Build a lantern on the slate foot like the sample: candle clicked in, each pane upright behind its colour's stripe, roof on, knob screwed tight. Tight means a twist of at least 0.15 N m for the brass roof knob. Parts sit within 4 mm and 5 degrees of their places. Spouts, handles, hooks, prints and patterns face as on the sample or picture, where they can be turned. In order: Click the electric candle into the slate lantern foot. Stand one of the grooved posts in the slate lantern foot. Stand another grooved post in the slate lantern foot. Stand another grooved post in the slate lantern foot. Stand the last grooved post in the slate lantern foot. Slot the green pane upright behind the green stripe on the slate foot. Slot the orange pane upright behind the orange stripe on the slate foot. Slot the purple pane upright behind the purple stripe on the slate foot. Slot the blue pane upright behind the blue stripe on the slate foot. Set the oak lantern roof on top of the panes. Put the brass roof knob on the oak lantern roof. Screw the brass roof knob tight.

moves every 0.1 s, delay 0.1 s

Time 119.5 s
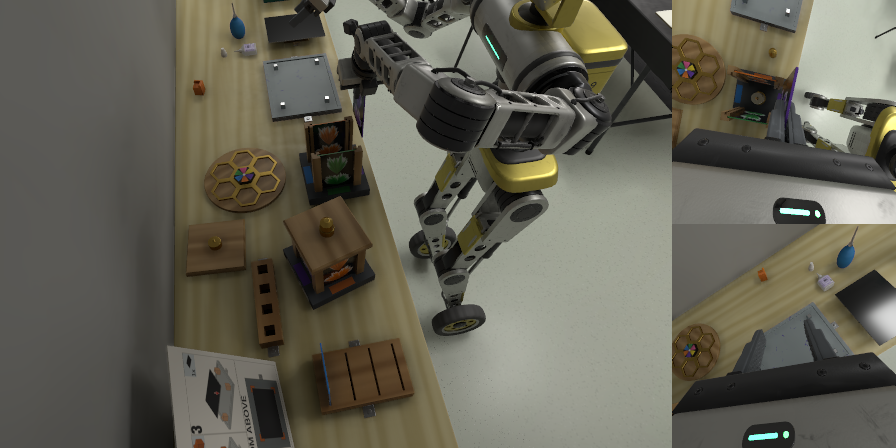C558 R470683534431571513519500598054e562691542 L512677445492591540598500520003e539609357

L494516498499500500500
L497514499
L499510500
L500508500e499500502
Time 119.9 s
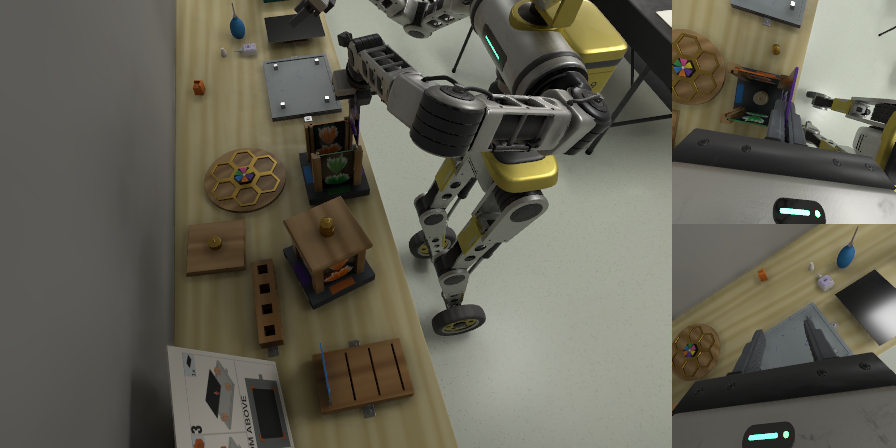C558 R470683534431571513519500598054e562691542 L510683444492592539598500520003e538612357

L500507500
L500504500
hold
hold
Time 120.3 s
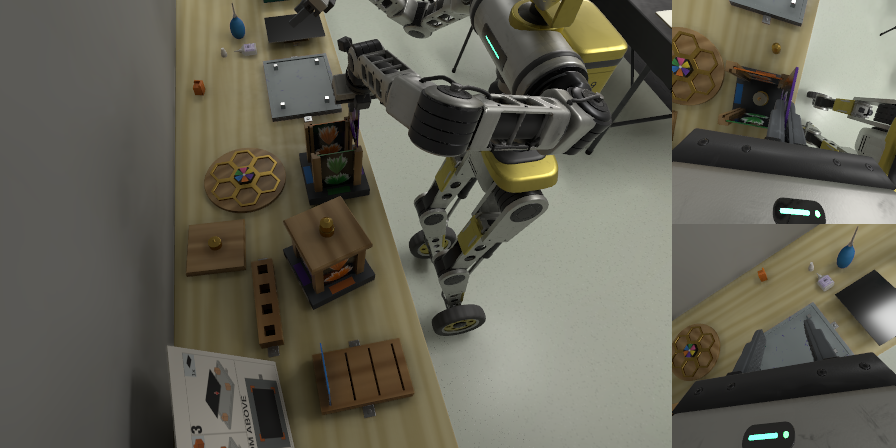C558 R470683534431571513519500598054e562691542 L510685444492592539598500520003e538612358

hold
L500506500
L500514500
L500523500
L500529500
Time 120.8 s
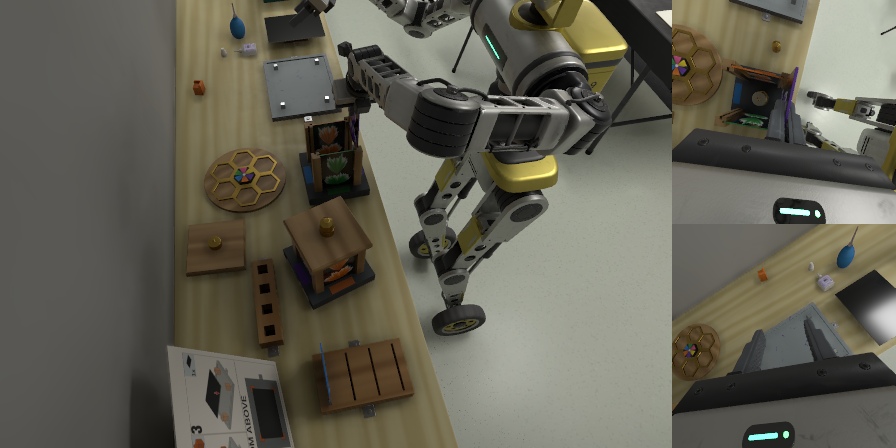C558 R470683534431571513519500598054e562691542 L510691444492592539598500520003e536615359

L500532500
L500532500
L500532500
L500532500e494514507
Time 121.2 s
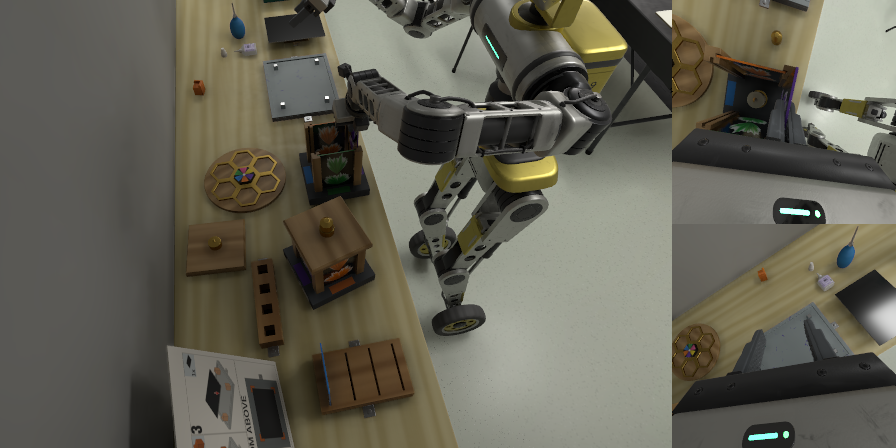C558 R470683534431571513519500598054e562691542 L510705444492592539598500520003e533622361

L500528500e495512507
L499524500e496512505
L500518500e497510504
L500512500e498506503
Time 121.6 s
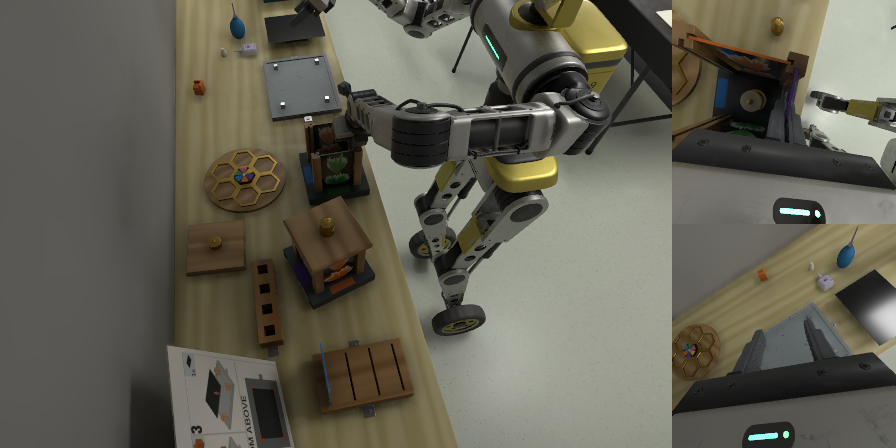C558 R470683534431571513519500598054e562691542 L510715445492591540598500520003e531627364

L500506500
hold
hold
L500503499
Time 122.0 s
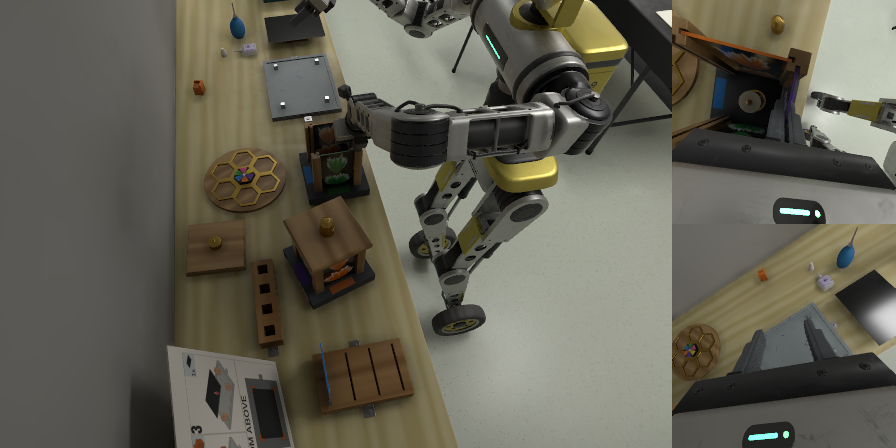C558 R470683534430571513519500598054e562691542 L510716445492591540598500520003e531627364

hold
hold
L500503500500500500518
hold
hold
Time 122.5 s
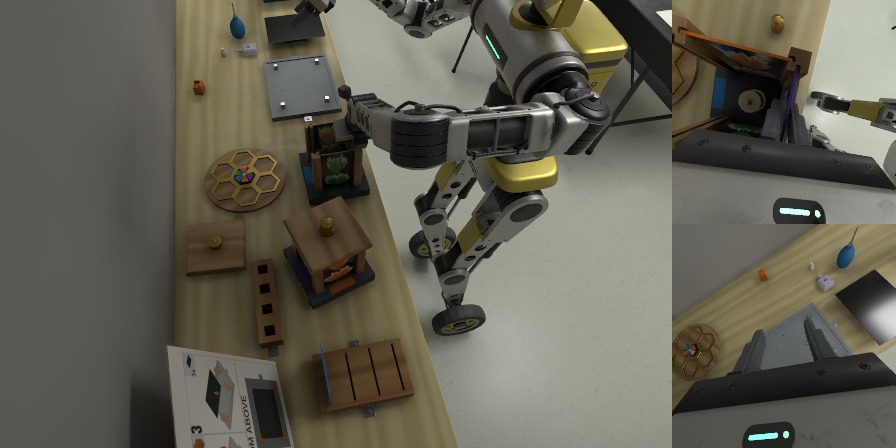C558 R470683534431571513519500598054e562691542 L510717445492591540598500520021e531628364

hold
hold
hold
L500496500
L500489499
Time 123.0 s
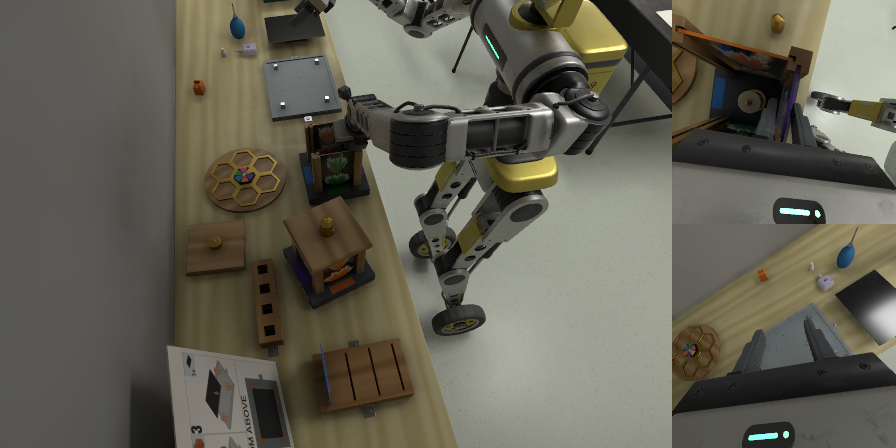C558 R470683534431571513519500598054e562691542 L510716445492591540598500520021e531627364

L500476499
L500463500
L500459496500498500500
L500465488500493499500
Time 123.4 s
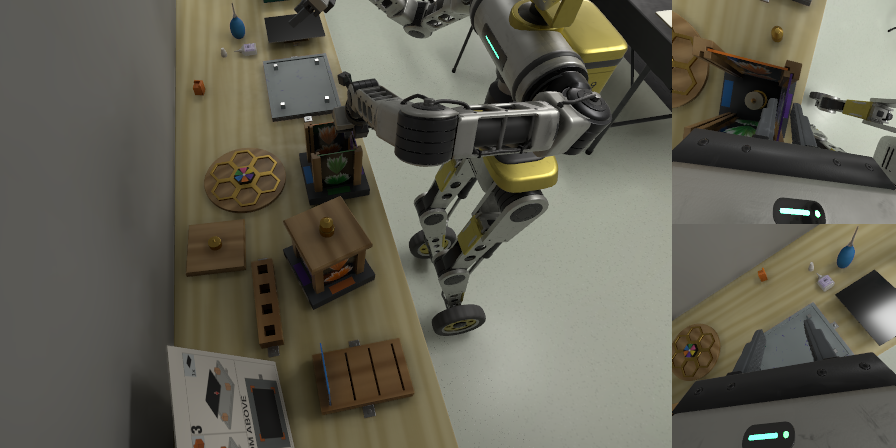C558 R470683534430571513519500598054e562691542 L510702444491591540598500521021e534620360

L500476479500489499500
L500487471500485500500e516480482
L500494467500482500500e518480481
L500495465500481500500
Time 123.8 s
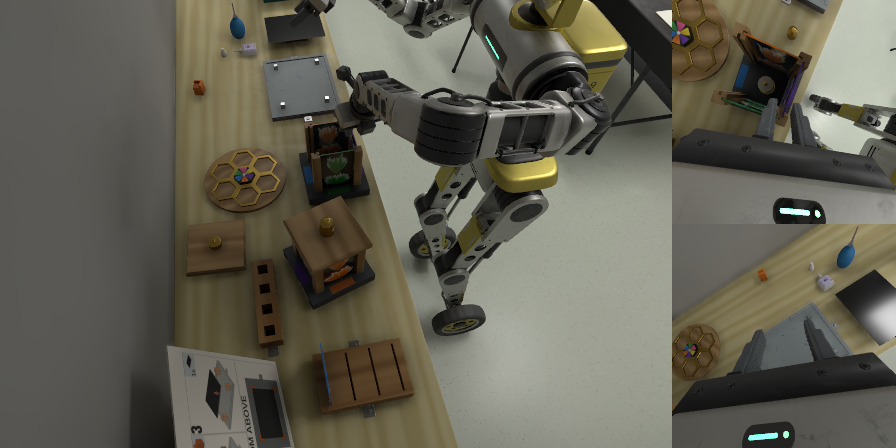C558 R470683534431571513519500598054e562691542 L510695432483591537591500542021e541611352

L501495464500482500500
L501495464500482500500
L500496465499481500500
L500496465499481500500e519503475
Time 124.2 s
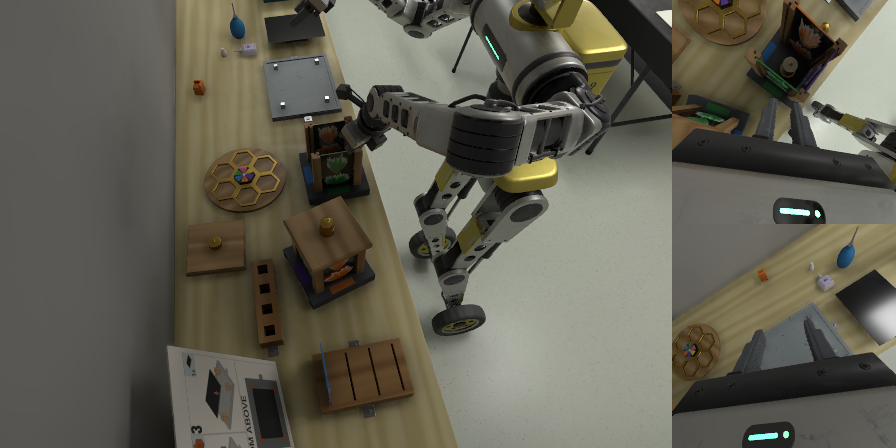C558 R470683534430571513519500598054e562691542 L509692415472591530573500568021e549607342

L501495464500482499500e520512472
L501495463500482499500e522514471
L500495464500481500500e522510476
L501496465500481500500e522511479
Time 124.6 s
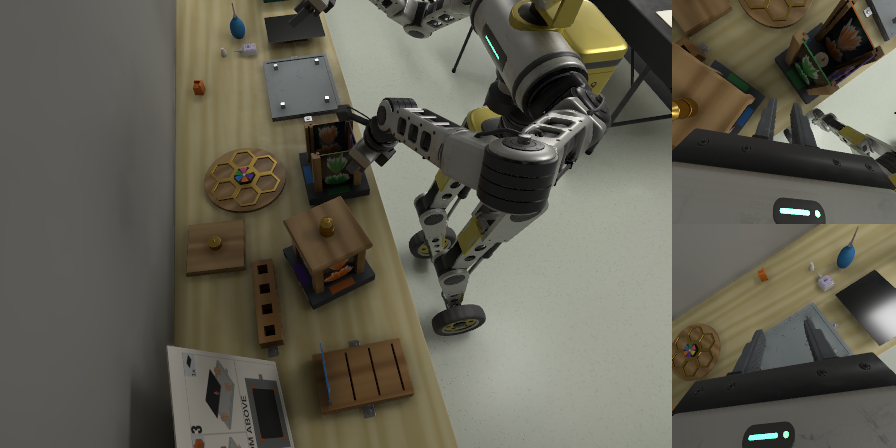C558 R470683534430571513519500598054e562691542 L509690401466591522554499584021e559612330

L501495464499482500500e523512479
L501495463499482500500
L501495464500481500500
L501495464500481500500e523509486
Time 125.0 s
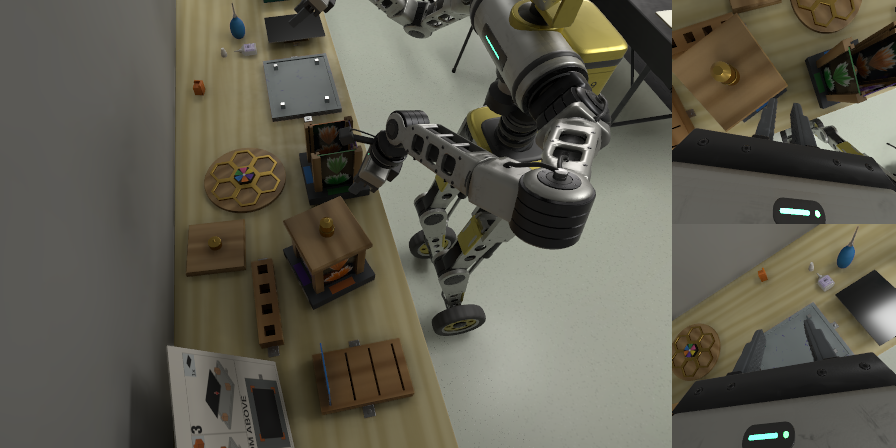C558 R470683534430571513519500598054e562691542 L509688385461591512528500596021e569616321

L501495464500481500500e522512487
L502495464499482500500e521511488
L502495464499482500500e519509491
L502495466500482500500e518506493
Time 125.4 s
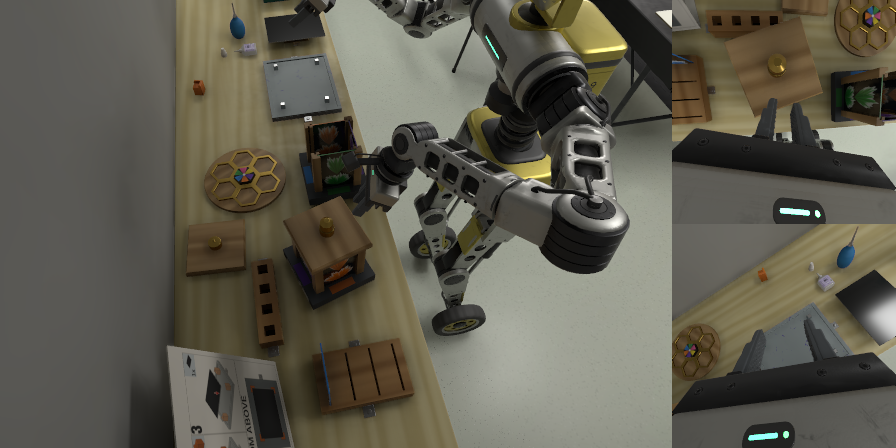C558 R470683534430571513519500598054e562691542 L510686369459591500501500600021e579621316

L501496472500485500500
L501497481500490500500
L501499489499495500500
L500500496499498500500
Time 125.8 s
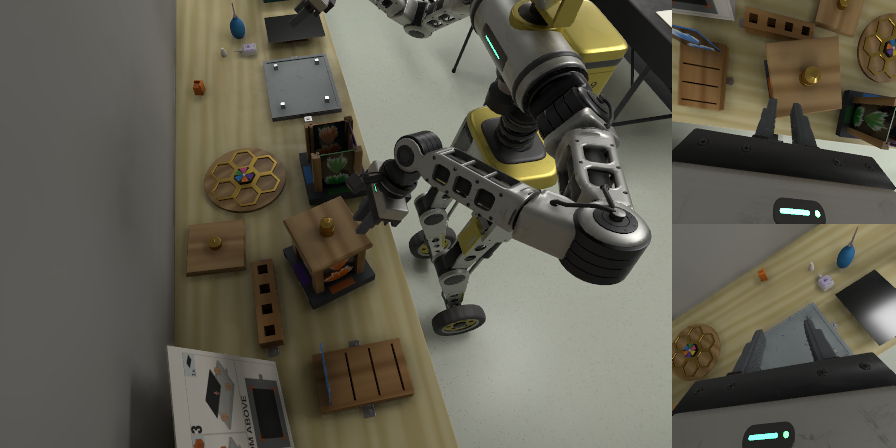C558 R470683534430571513519500598054e562691542 L510685360460591494485500599021e583622314

hold
L500500500
hold
hold
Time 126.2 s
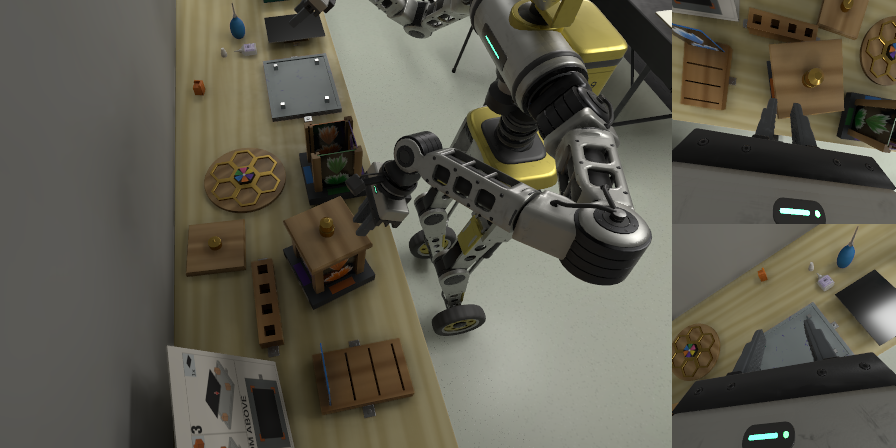C558 R470683534431571513519500598054e562691542 L510685360460591493484500599021e583622314

B500500505
B500500518
B500500532
R500500499 B500500536
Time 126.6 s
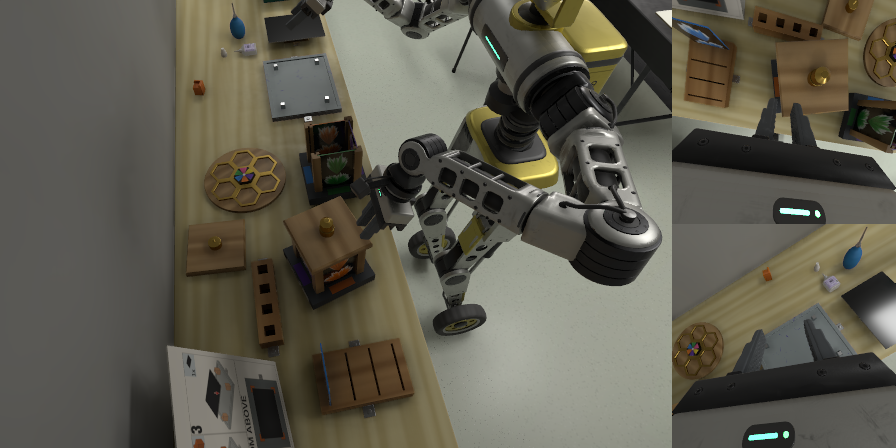C558 R466683527430571509514500599054e557691540 L514685355460591491479500598021e590622313

R500500499 B500500527
B502500510
R500500501 B513500497
B529500489
